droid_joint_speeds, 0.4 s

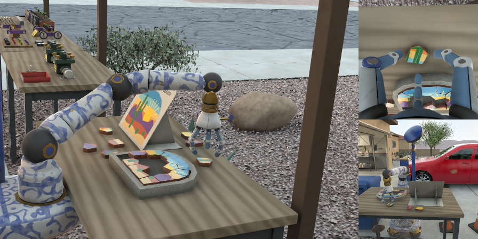R joints -25 60 -68 55 53 91 97, 652 -14 58, 0 0 -100, -53 -85 0, 73, tips 0 -44 146, 39 22 146, -38 22 146. Torso joints 415. Base. Camera -183 -1535 709, 41 86 -30, 91 -41 6

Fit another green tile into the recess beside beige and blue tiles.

[-0.07, 0.05, 0.05, 0.20, 0.01, -0.18, -0.10, 0.59, 0.000, 0.013, 0.000, -0.009, -0.005, 0.000, 0.010, -0.004, 0.000, 0.000, 0.000, 0.000, 0.000]
